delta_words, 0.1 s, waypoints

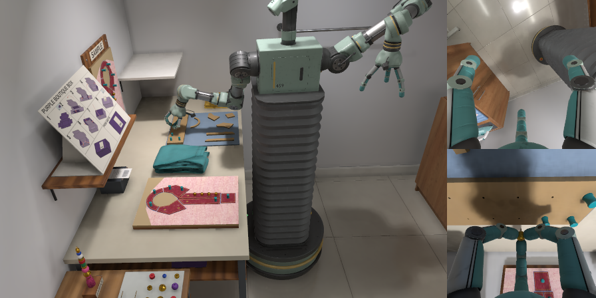R -353 1016 1817, -42 91 1, -47 -21 -86, 10, tips 0 -14 132, 11 6 132, -11 6 132. L 597 592 1298, 0 100 0, -100 0 -1, 142, tips 0 82 147, 71 -41 147, -71 -41 147. Base. Camera 1073, -3 55 84, 100 5 0

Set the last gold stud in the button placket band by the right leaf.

R left 2 up 41 near 44 tipright 1 close 10t500502499i496498497m503498498 L right 1 B500500500
